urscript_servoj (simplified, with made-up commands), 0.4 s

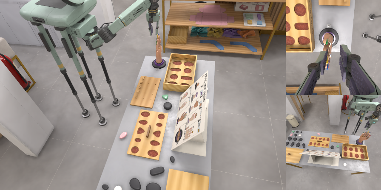R joints 32 124 -73 75 -58 113 132, 705 118 319, -2 -1 -100, -98 -21 2, 25. Torso joints 608. Base. Camera 1274 -1027 1125, -36 55 -75, 89 44 -10
servoj([0.5618, 2.1580, -1.2818, 1.3110, -1.0206, 1.9679, 2.3056])
rq_move(202)
set_torso([0.608])
set_base([0.000, 0.000, 0.0000])

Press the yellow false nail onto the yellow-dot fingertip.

servoj([0.8287, 2.1084, -1.1676, 1.4518, -1.0324, 1.9805, 2.2076])
rq_move(90)
set_torso([0.607])
set_base([0.000, 0.000, 0.0001])
